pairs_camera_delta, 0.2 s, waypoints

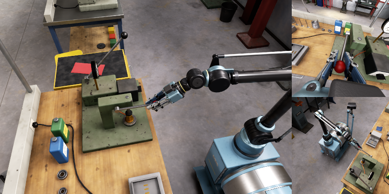R 28 42 1039, -80 51 31, -20 -72 66, 21. Camera 1059, 0 -65 -76

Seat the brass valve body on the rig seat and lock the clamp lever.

position x=+1 y=+7 z=+5 rotation rx=-0.1 ry=-0.1 rz=-0.2 grip=-9
